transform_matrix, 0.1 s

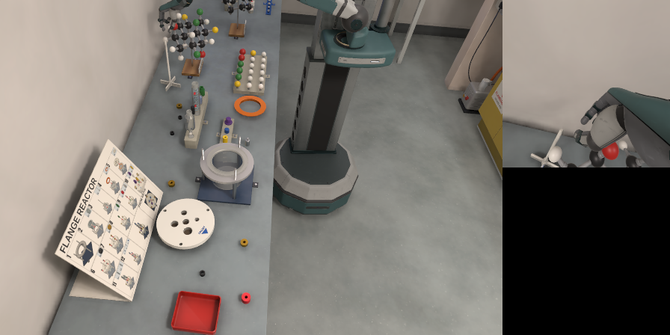R 4 -806 278, 23 -15 -96, -42 -91 4, 5, tips 16 32 123, 16 61 124, 6 43 74. Base. Camera 1614 -550 1173, -66 7 -74, 4 100 5
matrix: 0.877 -0.421 0.232 0.004 -0.397 -0.906 -0.146 -0.806 0.272 0.036 -0.962 0.278; gripper: 0.005; thumb: 0.016 0.032 0.123; index: 0.016 0.061 0.124; middle: 0.006 0.043 0.074
base: 0.000 0.000 0.000

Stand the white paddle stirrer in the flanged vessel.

matrix: 0.887 -0.397 0.236 0.023 -0.373 -0.917 -0.140 -0.810 0.272 0.036 -0.962 0.266; gripper: 0.014; thumb: 0.015 0.026 0.124; index: 0.015 0.067 0.125; middle: 0.006 0.044 0.075
